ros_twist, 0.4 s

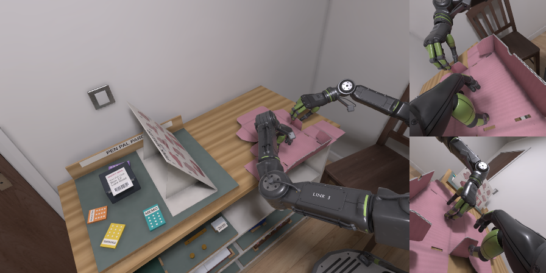R 610 -83 76, 35 40 -84, 20 85 49, 39, tips 15 20 125, 24 75 125, 6 74 125, -10 40 66, -21 39 59. L 559 55 17, 0 0 -100, -15 99 0, 61, tips 15 -9 124, 24 -85 125, 6 -86 125, -10 -40 66, -22 -40 59. Base. Camera 29 669 785, 68 -32 -66, -51 -85 -12

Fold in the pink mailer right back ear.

right_twist: {linear: {x: -0.125, y: -0.208, z: 0.002}, angular: {x: 0.46, y: -0.03, z: 0.03}}
right_gripper: {position: 0.040}
right_thumb: {thumb_x: 0.000, thumb_y: 0.000, thumb_z: 0.000}
right_index: {index_x: 0.000, index_y: 0.000, index_z: 0.000}
right_middle: {middle_x: 0.000, middle_y: 0.000, middle_z: 0.000}
right_ring: {ring_x: 0.000, ring_y: 0.000, ring_z: 0.000}
right_little: {little_x: 0.000, little_y: 0.000, little_z: 0.000}
left_twist: {linear: {x: 0.000, y: -0.002, z: 0.000}, angular: {x: 0.00, y: 0.00, z: 0.00}}
left_gripper: {position: 0.067}
left_thumb: {thumb_x: 0.000, thumb_y: 0.003, thumb_z: 0.000}
left_index: {index_x: 0.000, index_y: 0.000, index_z: 0.000}
left_middle: {middle_x: 0.000, middle_y: 0.000, middle_z: 0.000}
left_ring: {ring_x: 0.000, ring_y: 0.000, ring_z: 0.000}
left_little: {little_x: 0.000, little_y: 0.000, little_z: 0.000}
cmd_vel: {linear: {x: 0.000, y: 0.000}, angular: {z: 0.000}}
